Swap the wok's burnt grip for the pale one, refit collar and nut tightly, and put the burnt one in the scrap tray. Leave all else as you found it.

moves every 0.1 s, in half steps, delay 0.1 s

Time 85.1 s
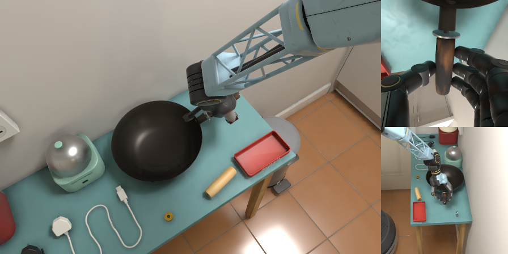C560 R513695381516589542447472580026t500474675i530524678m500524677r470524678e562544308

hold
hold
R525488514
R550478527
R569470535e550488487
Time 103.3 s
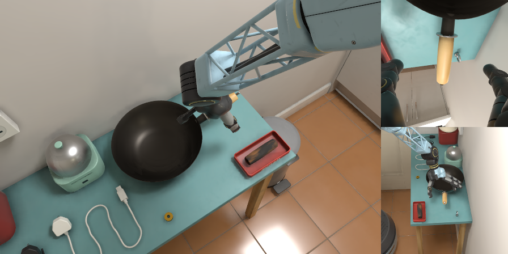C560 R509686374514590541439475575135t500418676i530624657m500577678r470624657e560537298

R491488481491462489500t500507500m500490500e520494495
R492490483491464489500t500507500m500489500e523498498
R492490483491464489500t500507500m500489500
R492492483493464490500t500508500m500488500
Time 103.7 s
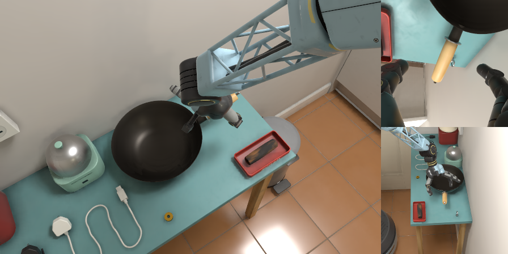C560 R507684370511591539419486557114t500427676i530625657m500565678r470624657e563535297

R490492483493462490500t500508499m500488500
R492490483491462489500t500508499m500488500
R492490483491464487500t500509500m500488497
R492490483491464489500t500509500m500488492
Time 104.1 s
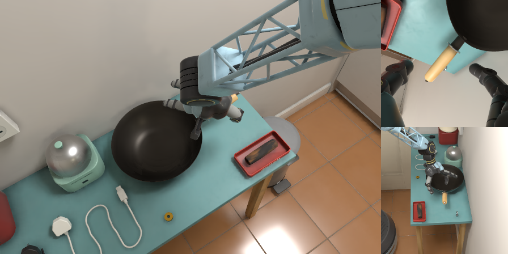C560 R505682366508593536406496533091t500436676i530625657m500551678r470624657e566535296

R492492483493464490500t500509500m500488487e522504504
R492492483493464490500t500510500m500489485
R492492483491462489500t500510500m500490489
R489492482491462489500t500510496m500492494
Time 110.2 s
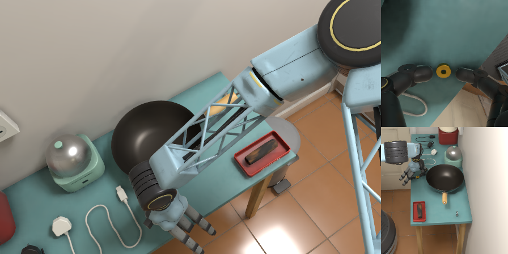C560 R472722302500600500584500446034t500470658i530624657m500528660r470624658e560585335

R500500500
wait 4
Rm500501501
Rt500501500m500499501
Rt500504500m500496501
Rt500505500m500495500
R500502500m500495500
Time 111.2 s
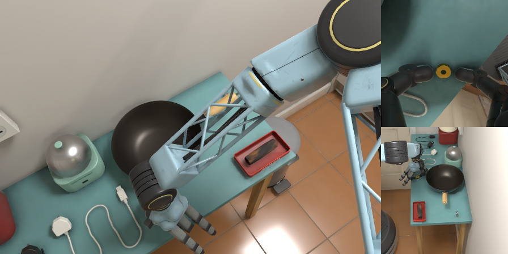C560 R472722302500600500584500446031t500471658i530624657m500526660r470624658e560585334

Rt500504500m500495500
Rm500495500
Rt500503500m500495500
Rt500503500m500495500
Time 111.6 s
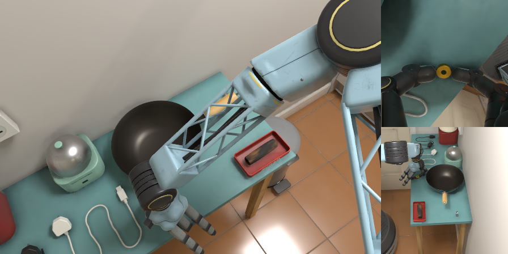C560 R472722302500600500584500446021t500475658i530624657m500520660r470624658e560585334

Rt500499500m500499500
Rt500501498i500498502m500497498r500499500
Rt500502498i500493506m500496497r500495504
R500502500t500503498m500495498r500492506
Rt500503499i500492507r500494505
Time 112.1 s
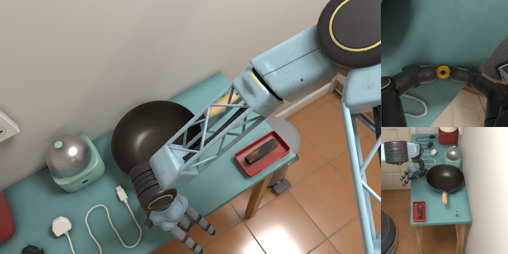C560 R472722302500600500584500446019t500476657i530621660m500518659r470618663e560585334

Ri500492506r500497502
Ri500493505r500499500
Ri500496503r500499500
Rr500496503
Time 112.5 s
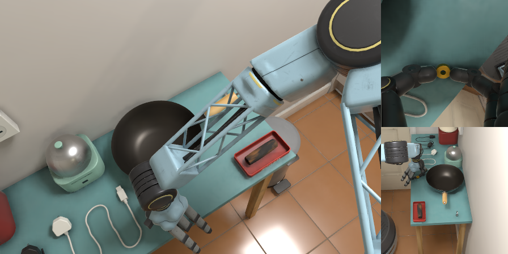C560 R472722302500600500584500446019t500476657i530608670m500518659r470611668e560585334

R500500500i500503498r500493504
R500494500
R500488500r500499501
R500484500t500503499r500497501
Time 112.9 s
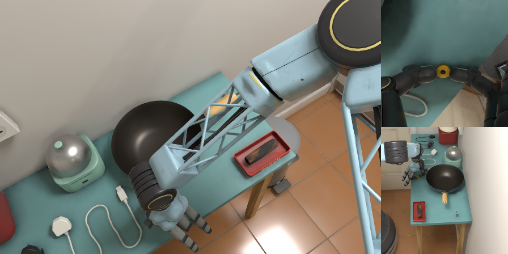C560 R472721302500600500584500446017t500476657i530611669m500517659r470605671e560584334

R502482501t500503499m500496499
R507462504499500502500r500500499
R518442509496500505500r500498501
R534438520495500511500t500504499r500497501e581450473
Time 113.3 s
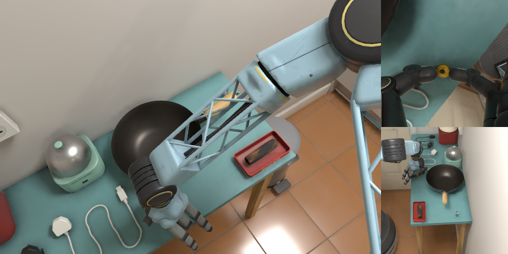C560 R473715303499600500584501446017t500476658i530611668m500517660r470604672e562581333

R549450531492500514500e607466475
R556456537491500516500e626482476
R560458538491500516500e634500476
R558458538491500516500
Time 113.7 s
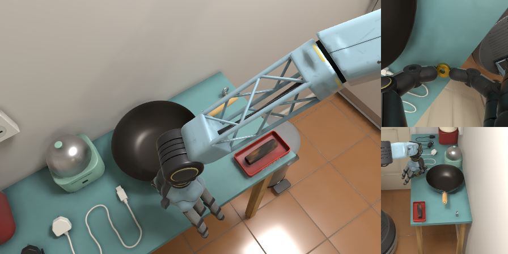C560 R484704310487599494584507446016t500477658i530611668m500517660r470599674e590573326

R557460540491500518500
R557462541491500518500
R558464544490500520500
R557464548490500520500
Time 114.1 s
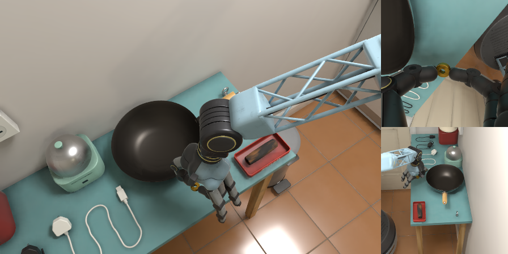C560 R495695318475596487582515445016t500477658i530611668m500517660r470599674e616578319

R562464558489502522500e633574459
R567466563486502525500e632592455
R557474556489500522500e605586462
R538486540491500516500
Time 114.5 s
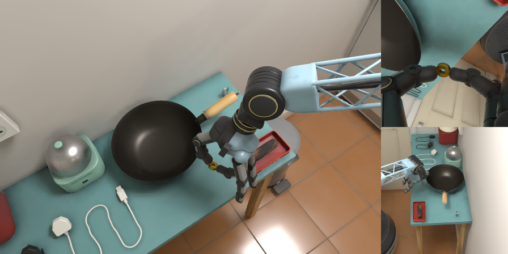C560 R508688330459589481579524443016t500477658i530611668m500517660r470599674e642593310

R523492529495500511500e543566488
R521494529495500509500e544588492
R523492528495500509500e543614494
R521492527493500508500e540624493
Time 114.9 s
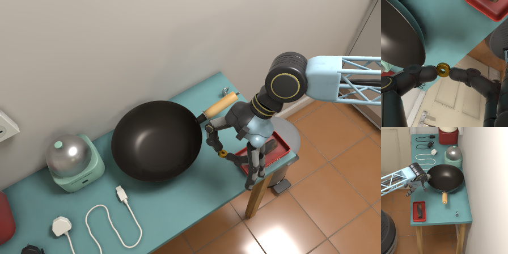C560 R512686335453586478577527442016t500477658i530611668m500517660r470599674e649605308

R521492527495500509500e529632492
R519494526495502509500e521632492
R519496526495500509500e509630492
R519496528495500509500e498630493
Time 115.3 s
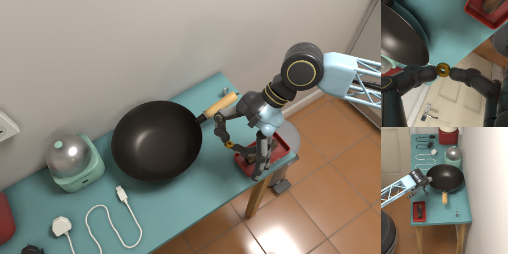C560 R517684341447581475575531441017t500477658i530611668m500517660r470599674e656638306

R519494528495500509500e490630491
R517498526495502509500e484622489
R511498518496500507500e483588493
R507500510497500503500e486552498
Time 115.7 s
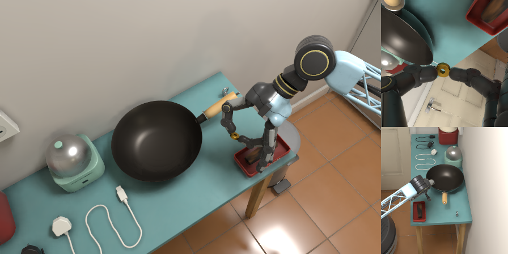C560 R520683346442577473572534440017t500477658i530611668m500517660r470599674e654658304

hold
hold
R500500500
hold
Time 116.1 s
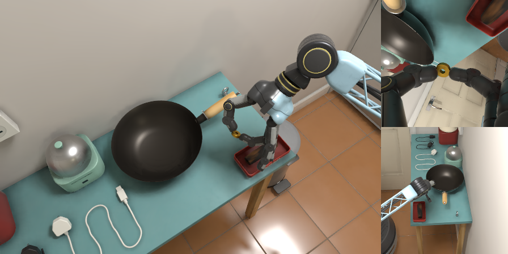C560 R521683347441576472572534439017t500477658i530611668m500517660r470599674e652664304

R500500500493510496500
R500500500478528489500
R500500500463546483500e511470499
R500500500454560478500
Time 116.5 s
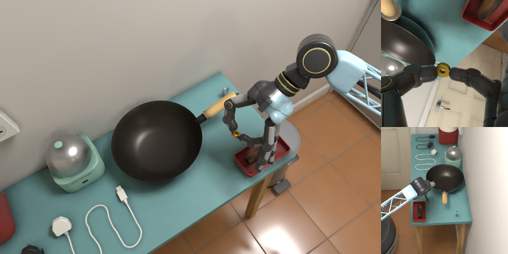C560 R521683347441576472565523428017t500477658i530611668m500517660r470599674e653662304

R500498500449566475500e515454498
R500498500447568474500
R499500502447568476500
R504500507452558480500
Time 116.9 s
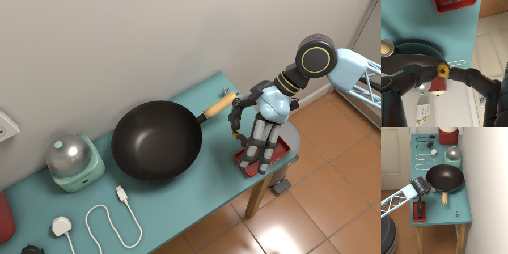C560 R520683347441576472517478404017t500477658i530611668m500517660r470599674e656649304

R512502524464538489500e499484504
R516504544470524497500e491508508
R519506556471518500500e486516513
R523506559469518499500
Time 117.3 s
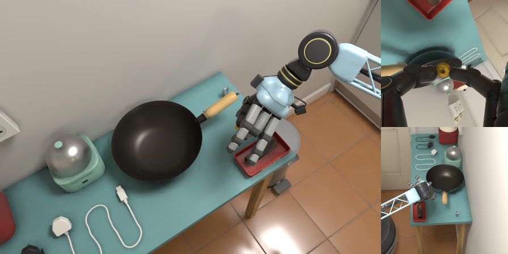C560 R524684355438571467494454411017t500477658i530611668m500517660r470599674e655648305

R522506561466520501500
R524506561466522501500
R524508561467520499500
R524508561467520499500e478512519
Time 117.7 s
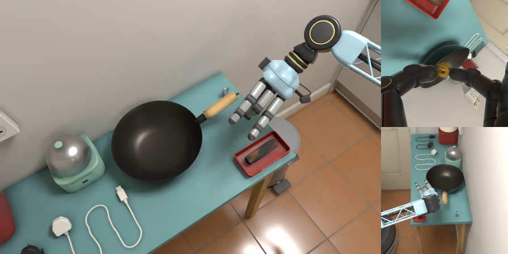C560 R528685367433562460482434427017t500477658i530611668m500517660r470599674e651649309

R522506561467520499500e479514517
R523508559467522499500e479514517
R523506559467522499500
R522508561468522501500
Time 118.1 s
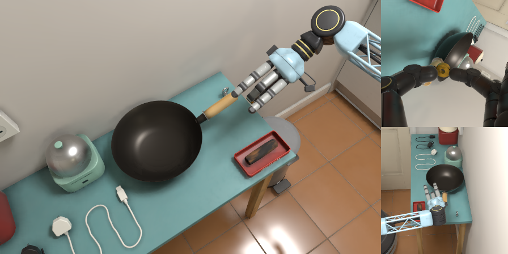C560 R533686380427552456472418449017t500477658i530611668m500517660r470599674e646652313

R524506561468520501500
R521508556469520499500
R512510551469520499500
R496514534473516499500
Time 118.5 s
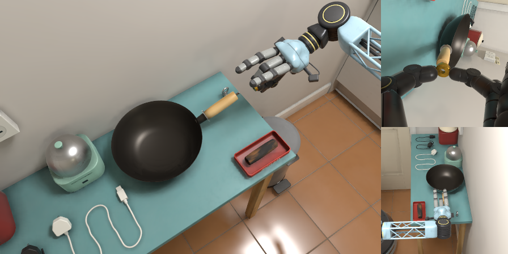C560 R537687392420542456467409474017t500477658i530611668m500517660r470599674e641653317

R475518507485510500500e488520505
R466516488e499518498
R479508488500502500500e501512498
hold
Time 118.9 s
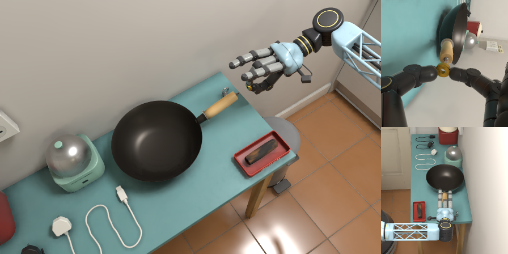C560 R532690392419539457466408482017t500477658i530611668m500517660r470599674e639656318

hold
hold
R489500495505502491500
R480500490511502482500
R477498487512502479500
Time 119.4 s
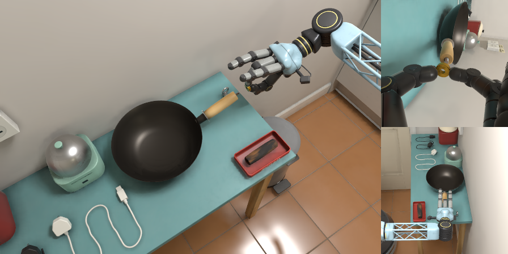C560 R532691392419541458463409481017t500477658i530611668m500517660r470599674e639655318

R482502491512502481500
R489502495
hold
hold
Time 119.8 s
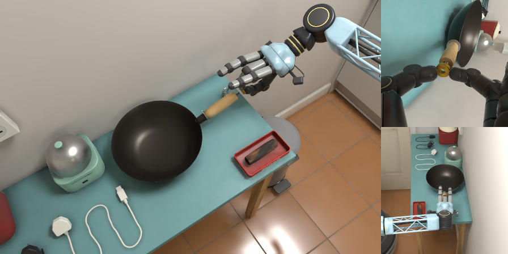C560 R528691390425554462452416475017t500477658i530611668m500517660r470599674e641647318

hold
hold
R498500499
R495502496
R493502496
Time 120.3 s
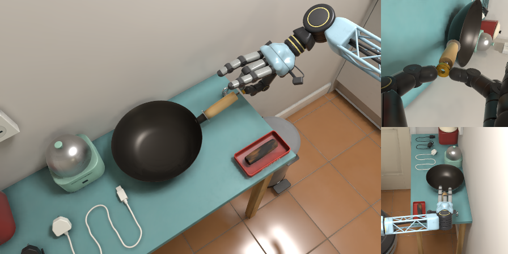C560 R527691390424554462452416475017t500477658i530611668m500517660r470599674e641647318

R491502495m500495498
R491502495
R491504495
R493504496
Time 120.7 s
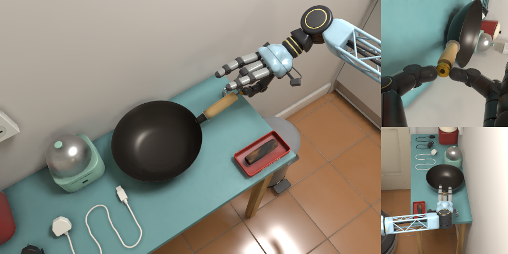C560 R526692389425554462452416475016t500477658i530611668m500517660r470599674e641648318

R493504496
R493502496
R493502496
hold
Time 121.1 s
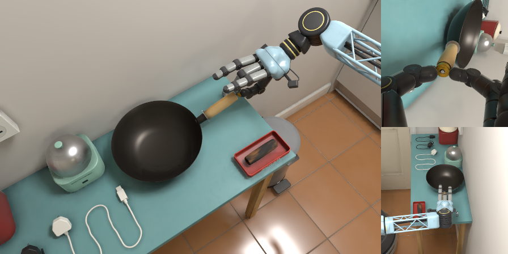C560 R524692388425554462452416475016t500477658i530611668m500517660r470599674e641648318

hold
R500500500
hold
Rt500503499m500496498
Rt500501500m500499500
Rt500499500m500501500
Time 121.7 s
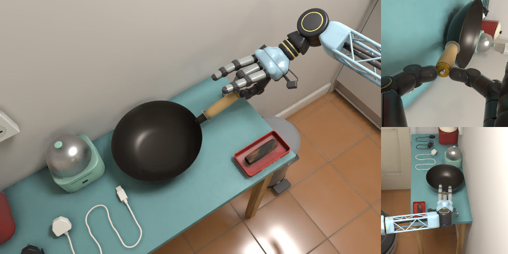C560 R524693388424554462452416475017t500477658i530611668m500517660r470599674e641648318

hold
Rt500498500m500502500
hold
Rt500497500i500505497m500505500r500508496
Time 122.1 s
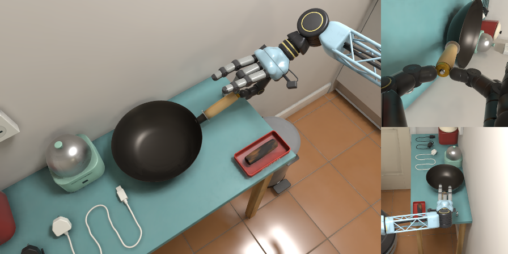C560 R524692388424554462452416475019t500476658i530611668m500518660r470599674e641648318

Rt500494499i500507495m500508500r500516490
Rt500495499i500507494r500519488
Rt500497500i500510492m500505500r500516489
Rt500499500i500508493r500511492
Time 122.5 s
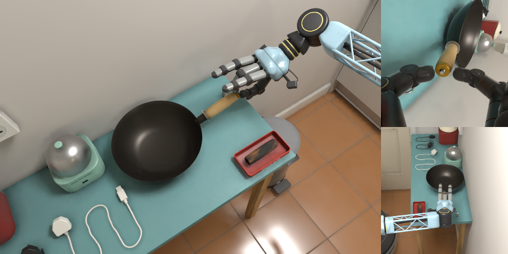C560 R524692388424554462452416475031t500471658i530617664m500525660r470615664e641648318

Rr500506495
R502500501i500502498r500504497
R515494506t500497500i500504496m500504500
R527488514t500493500m500507500e502498499
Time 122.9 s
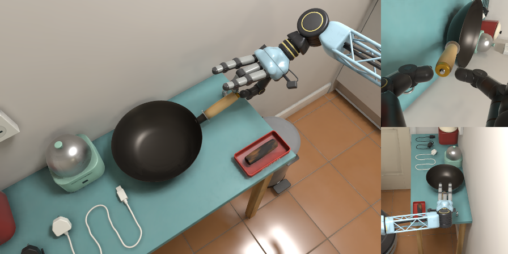C560 R524693388425554462452416475033t500470658i530621660m500527660r470623658e641648318

R532486518t500490505m500510505e502498499
R527490514t500489509m500511509
R516492509
R505496504501500498500
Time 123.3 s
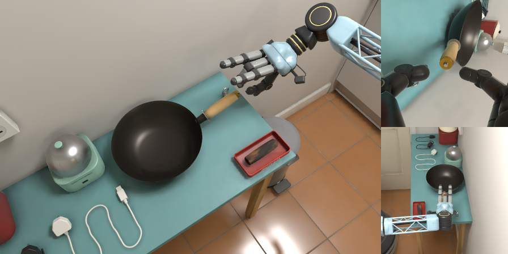C560 R530690391424554463452416475054t500460663i530622660m500538667r470625657e641647318

hold
Rt500498501
Rt500501499i500504496
Rt500494503i500499500m500506504r500495504
